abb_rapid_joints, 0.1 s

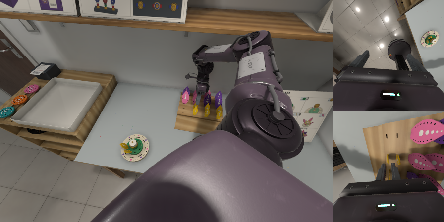R joints 94 71 -134 58 -74 38 40, 338 -560 107, -22 33 -92, 51 -76 -40, 16. L joints -19 137 34 113 -75 42 141, 428 278 422, 0 0 -100, 0 -100 0, 110. Torso joints 816. Base. Head -45 54. Camera 107 -54 718, 42 -42 -81, -71 -71 0
T_ROB_R: MoveAbsJ [94.2,70.9,-133.5,58.4,-74.2,37.6,40.3], vmax, fine, tool0;
T_ROB_R: g_MoveTo 16.1;
T_ROB_L: MoveAbsJ [-19.1,137.3,34.0,112.5,-75.3,42.4,140.6], vmax, fine, tool0;
T_ROB_L: g_MoveTo 110.0;
Set_torso [815.8];
Set_base [0.0,0.0,0.0];
Set_head [-45.0,53.5];

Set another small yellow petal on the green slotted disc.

T_ROB_R: MoveAbsJ [94.5,71.3,-133.4,59.1,-74.3,37.2,40.6], vmax, fine, tool0;
Set_base [-0.1,-0.2,0.0];
